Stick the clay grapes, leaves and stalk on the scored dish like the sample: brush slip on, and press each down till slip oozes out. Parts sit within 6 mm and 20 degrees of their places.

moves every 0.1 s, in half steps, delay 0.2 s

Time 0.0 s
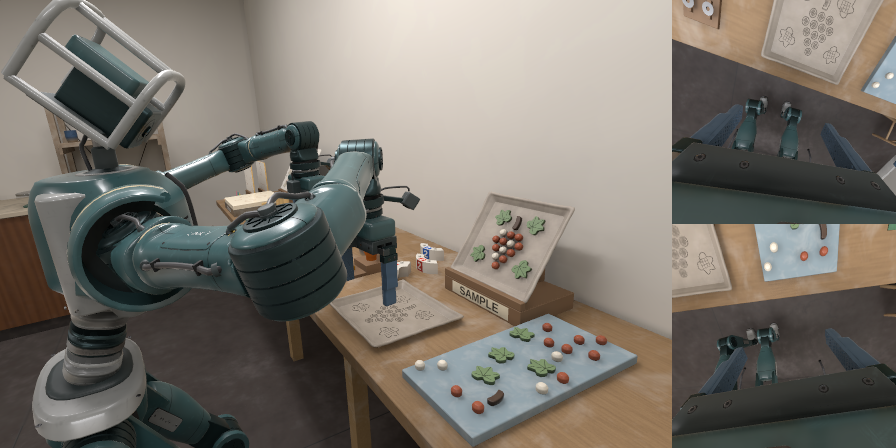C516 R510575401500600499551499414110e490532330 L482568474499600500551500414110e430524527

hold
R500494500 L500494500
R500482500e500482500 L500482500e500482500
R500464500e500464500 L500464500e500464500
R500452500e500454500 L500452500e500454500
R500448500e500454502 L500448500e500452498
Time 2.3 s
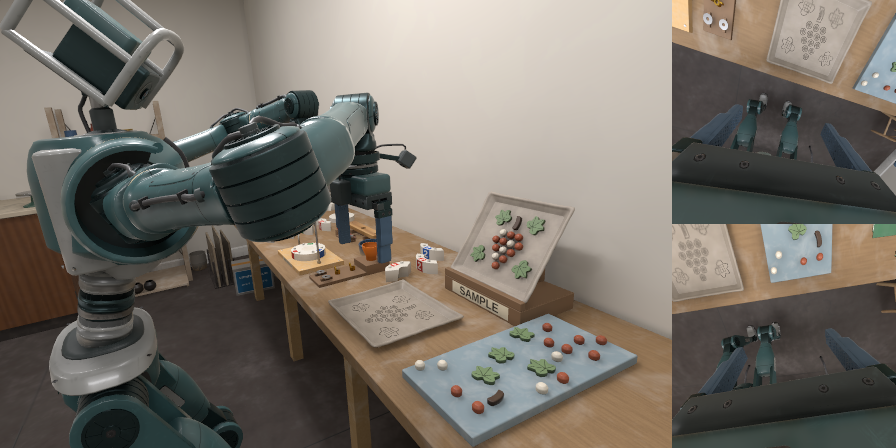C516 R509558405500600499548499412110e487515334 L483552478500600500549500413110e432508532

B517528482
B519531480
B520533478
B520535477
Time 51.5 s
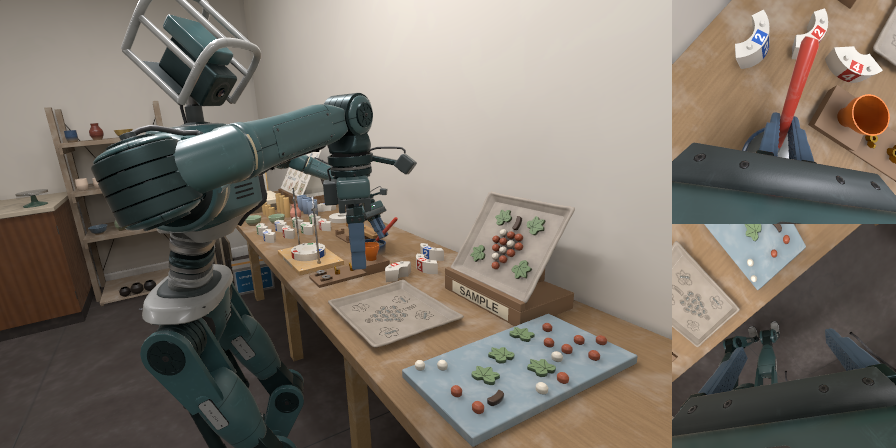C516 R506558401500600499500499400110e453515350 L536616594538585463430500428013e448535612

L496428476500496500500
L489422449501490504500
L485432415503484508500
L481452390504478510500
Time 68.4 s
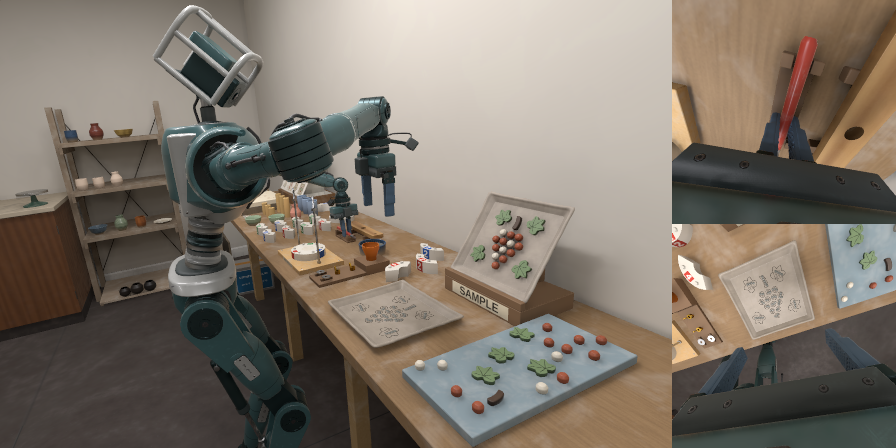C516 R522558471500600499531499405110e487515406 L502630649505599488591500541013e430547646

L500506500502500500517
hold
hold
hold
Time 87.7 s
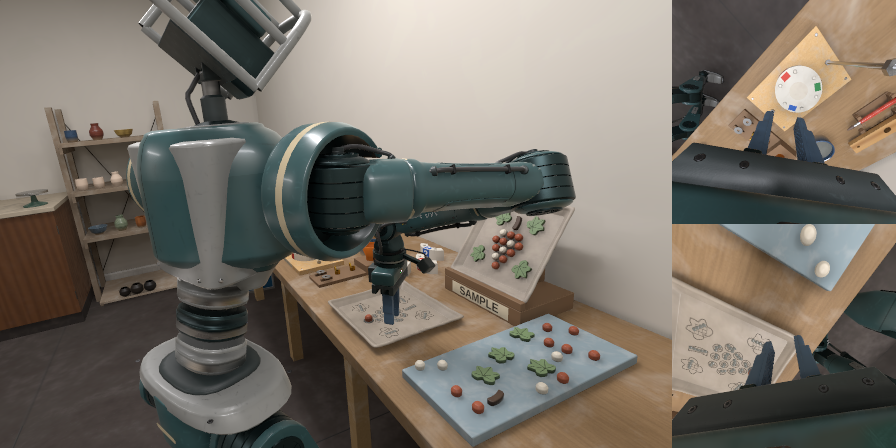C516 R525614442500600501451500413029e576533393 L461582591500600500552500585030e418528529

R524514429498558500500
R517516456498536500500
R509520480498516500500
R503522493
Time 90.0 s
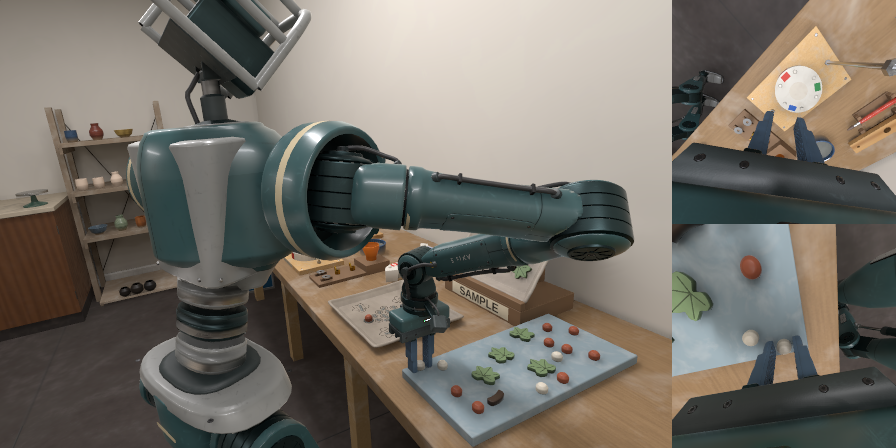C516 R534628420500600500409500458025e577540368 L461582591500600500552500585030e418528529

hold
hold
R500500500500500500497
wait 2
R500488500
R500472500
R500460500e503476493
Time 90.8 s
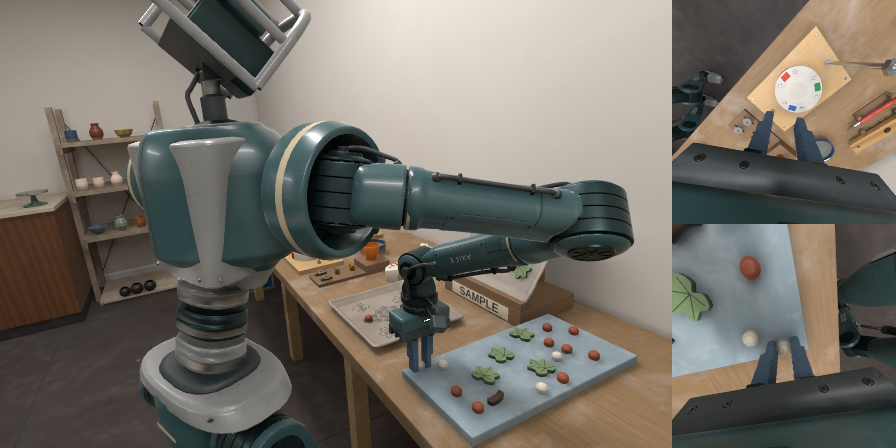C516 R534628420500600500409500459019e577540368 L461582591500600500552500585030e418528529

R497456507
R490458534500510500500
R482464570500520500500
R473474598500528500500
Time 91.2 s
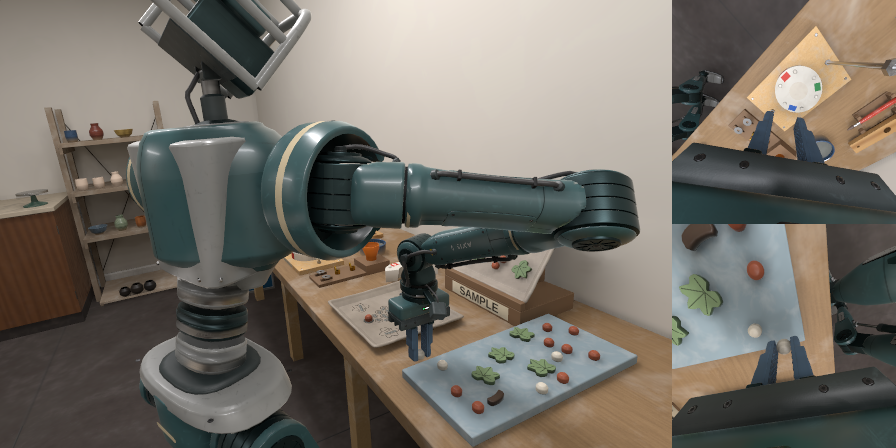C516 R534620420500600500409500459019e578536366 L461582591500600500552500585030e418528529

R465484614500532500500e489510624
R464494618500534500500e478508628
R465498622500536500500e468514619
R467502622500536500500e459518611
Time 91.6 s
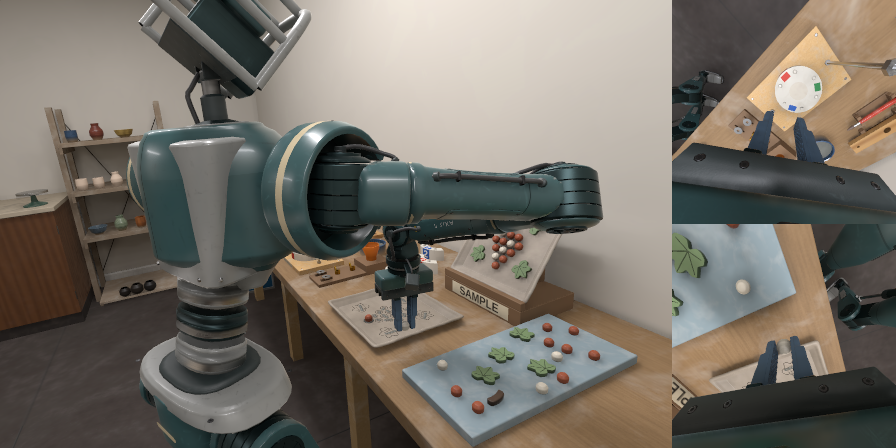C516 R529614439500600500403500477019e577537387 L461582591500600500552500585030e418528529

R466508620500534500500
R467516613502532500500
R469524603502530500500
R480528573502522500500
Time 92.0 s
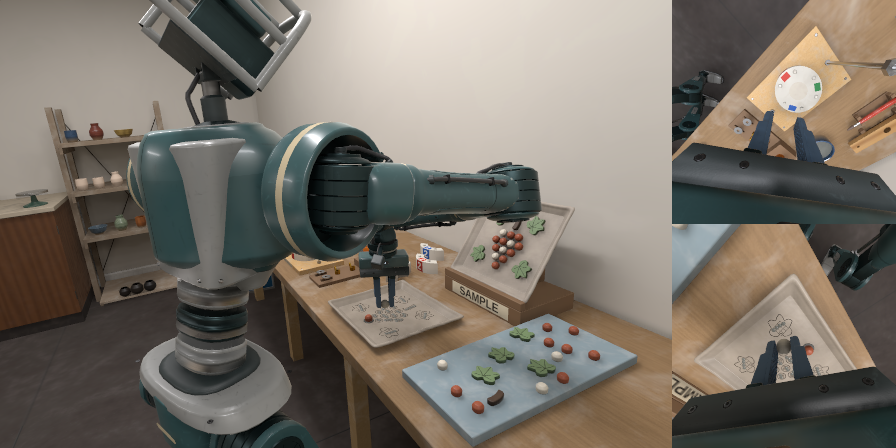C516 R522615465500600499400500503019e569540411 L461582591500600500552500585030e418528529

R491530540502512500500
R497528517
R501526504
R502522500
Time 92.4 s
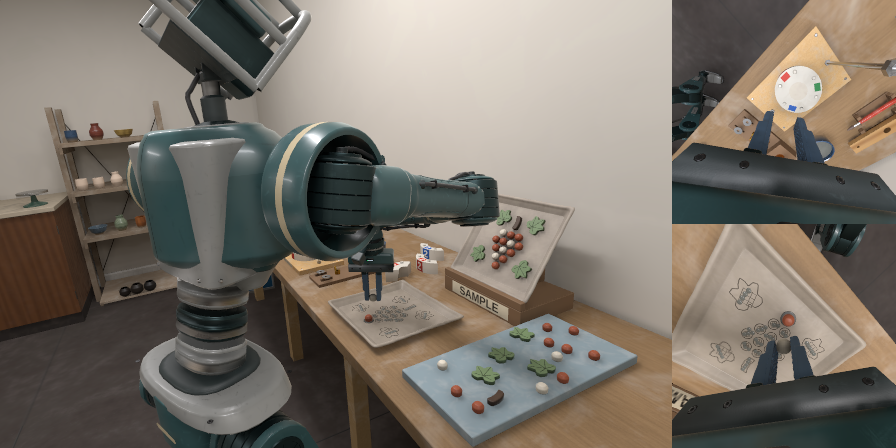C516 R517620482500600500402500520019e559545423 L461582591500600500552500585030e418528529

R502520500
hold
hold
R500500500
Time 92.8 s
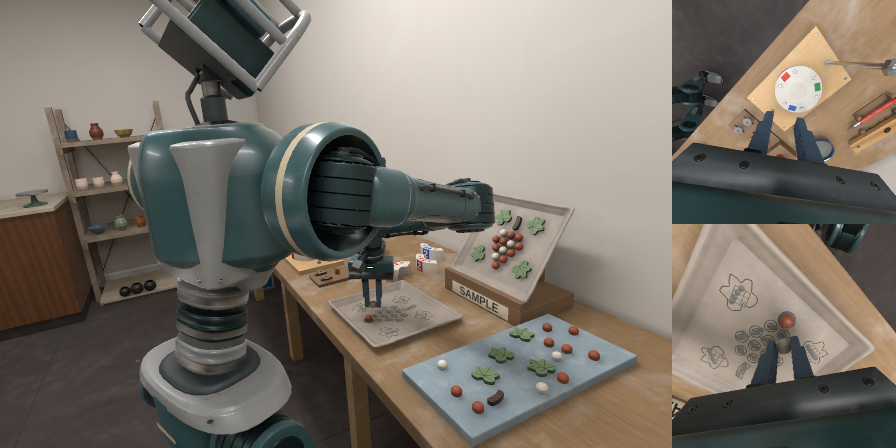C516 R517625482500600500402500520019e558548424 L461582591500600500552500585030e418528529

hold
R500504500
R500520498
R501534496
R502534498
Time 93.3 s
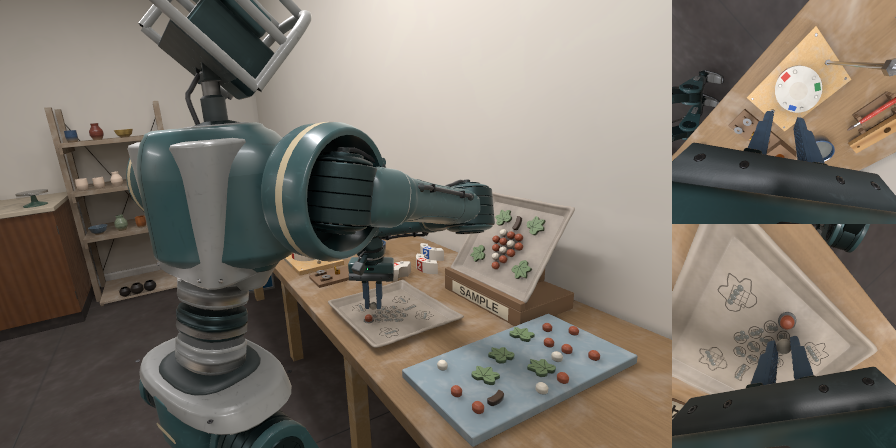C516 R517626482500600500402500520019e558548424 L461582591500600500552500585030e418528529

R500524500
R498512500
hold
R498508500
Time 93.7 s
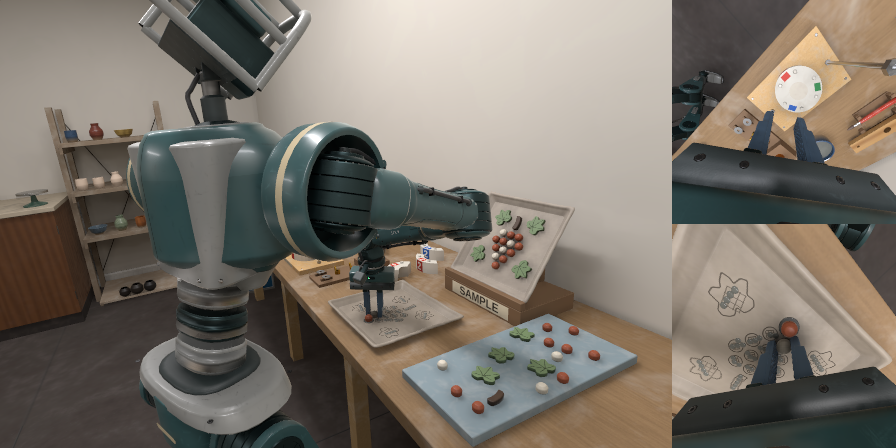C516 R517632482500600500402500520019e557552424 L461581591500600500552500585030e418528529

hold
hold
R498510500
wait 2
R498506500
R498504500
R498502500
R498502500500500500505
hold
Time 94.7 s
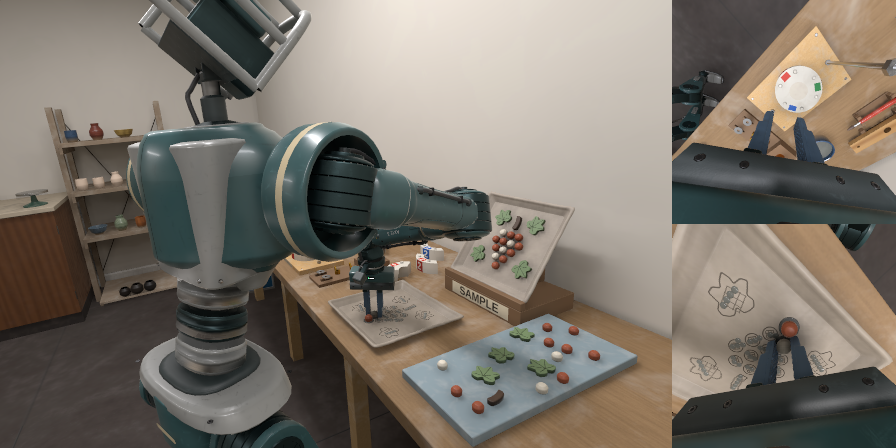C516 R517632482500600500402500520019e557552424 L461582591500600500552500585030e418528529

hold
hold
R500498500
R500490500
R500478500
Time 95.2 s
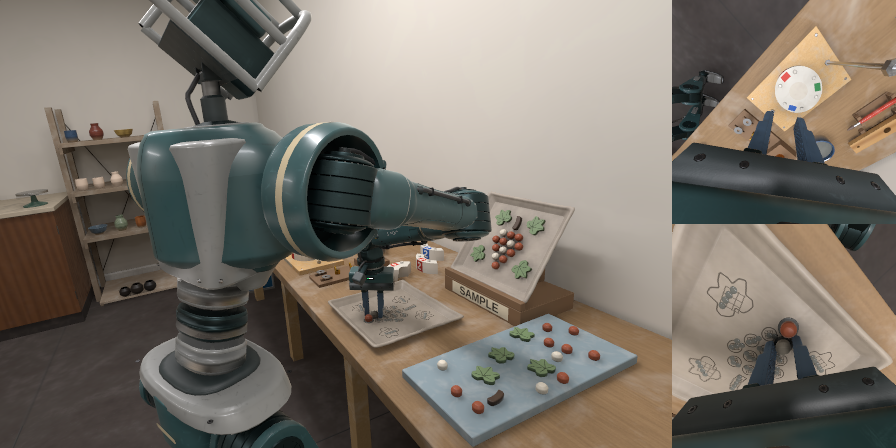C516 R517632482500600500402500520024e557552424 L461582591500600500552500585030e418528529

R500466500
R503458495500504500505
R511450472500518500500
R523448443498536500500
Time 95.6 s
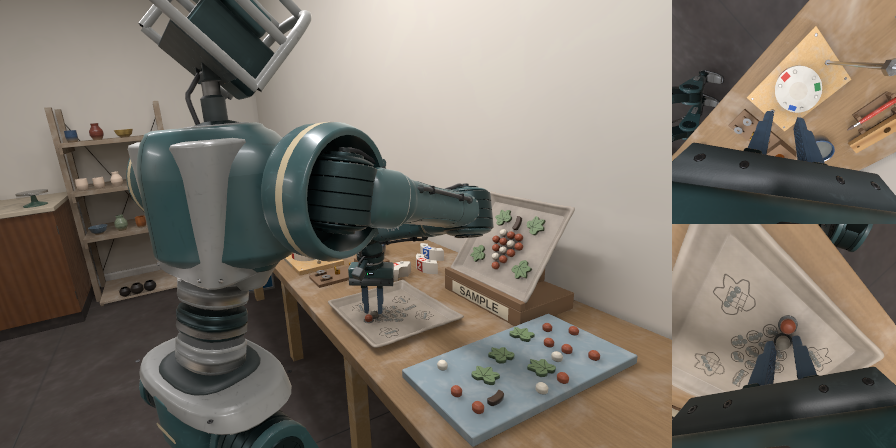C516 R517628482500600500402500520024e558550424 L461582591500600500552500585030e418528529

R534458417498554502500
R539470398498568500500
R543480387498574500500e552488393
R543488387498574500500e543488389
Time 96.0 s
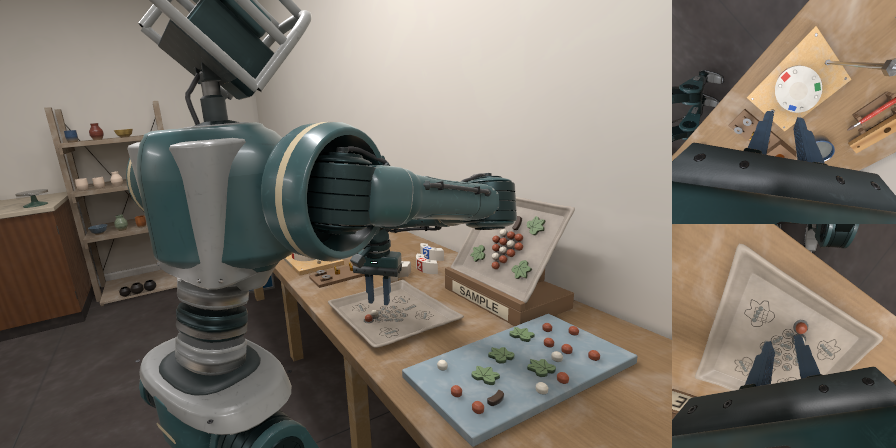C516 R521618471500600500410500543029e566545414 L461582591500600500552500585030e418528529

R543494387498574500500e536488380
R543496385498574500500
R543498387498574500500
R543500387498576500500
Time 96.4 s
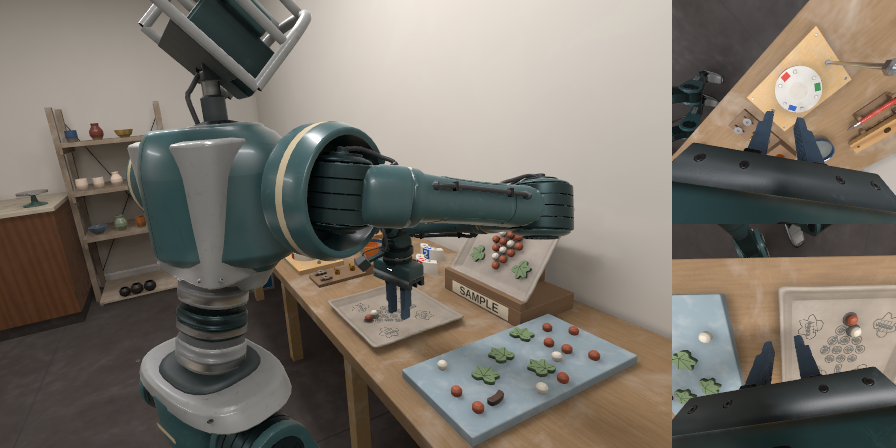C516 R530614447500600501446499584029e576542390 L461582591500600500552500585030e418528529

R543504387498576500500
R543506387498574500500
R542508391498570500500
R538510402498564498500
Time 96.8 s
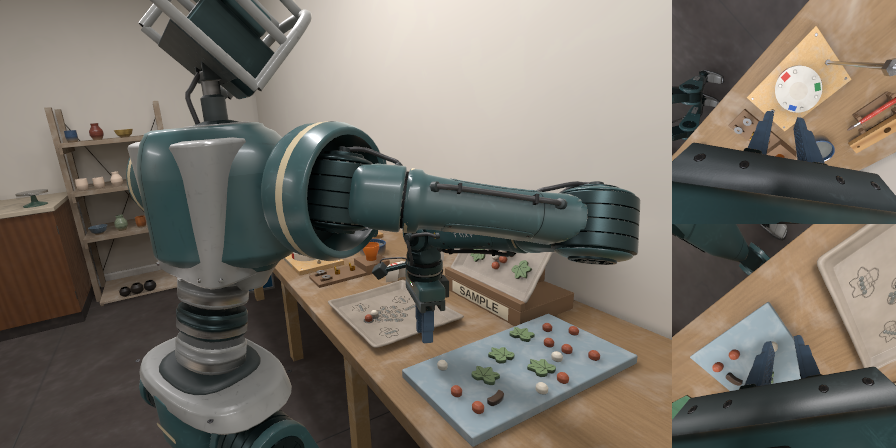C516 R539614422500600501499499600029e576540360 L461582591500600500552500585030e418528529

R528512428498548498500
R518514454500530500500
R510518478500514500500
R505522493
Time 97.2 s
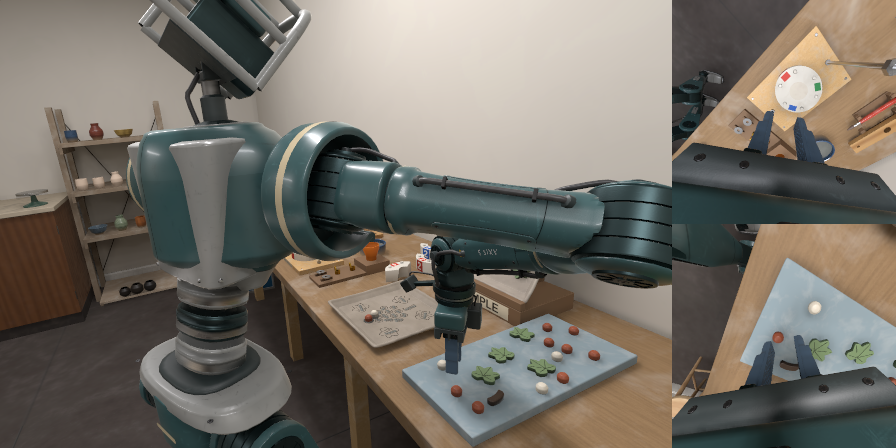C516 R547616402500600500543500590029e567534335 L461582591500600500552500585030e418528529

R500522500
R498518500
R500510500
R500504500
